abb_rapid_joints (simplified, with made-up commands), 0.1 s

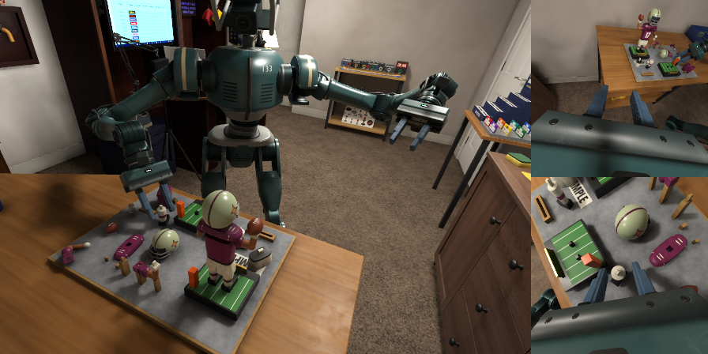R joints 34 56 -32 109 -114 70 -2, 511 -256 855, 46 34 -82, 60 -80 1, 43. L joints 52 68 -25 89 -69 73 -39, 534 347 1062, 51 -67 -54, -79 -61 -1, 40. Torso joints 326. Base. Camera 1091 -107 1306, -84 17 -51, 15 99 7
T_ROB_R: MoveAbsJ [33.8,55.8,-32.4,109.3,-114.3,69.7,-1.5], v10, fine, tool0;
T_ROB_R: g_MoveTo 43.1;
T_ROB_L: MoveAbsJ [52.2,67.6,-25.4,89.4,-69.3,72.8,-39.0], v10, fine, tool0;
T_ROB_L: g_MoveTo 39.8;
Set_torso [326.4];
Set_base [0.0,0.0,0.0];

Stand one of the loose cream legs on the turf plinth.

T_ROB_R: g_MoveTo 3.1;
